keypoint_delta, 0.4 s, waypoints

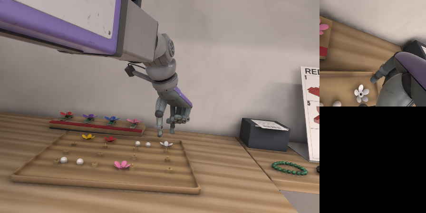R 36 173 668, -4 100 -4, 60 5 80, 24, tips 15 17 122, 15 75 123, 6 37 86, -8 32 78, -18 32 70. Base. Camera 225, 1 16 99, 100 -9 0

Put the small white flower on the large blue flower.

R500501500503500502498500495t500502500i500501500m500500501r499500500l501500500 B500500500
